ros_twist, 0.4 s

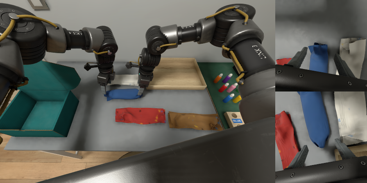R 499 -124 73, 1 20 -98, 97 -24 -4, 76. L 550 57 72, -6 17 -98, 91 -39 -12, 76. Base. Head -14 55. Camera 120 -18 595, 56 -14 -82, -24 -97 0

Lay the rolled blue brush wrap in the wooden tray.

right_twist: {linear: {x: -0.007, y: 0.002, z: -0.038}, angular: {x: -0.01, y: -0.02, z: 0.02}}
right_gripper: {position: 0.076}
left_twist: {linear: {x: -0.007, y: 0.002, z: -0.038}, angular: {x: -0.02, y: -0.06, z: 0.00}}
left_gripper: {position: 0.076}
cmd_vel: {linear: {x: 0.000, y: 0.000}, angular: {z: 0.000}}
head: {pan: 0.00, tilt: 0.00}
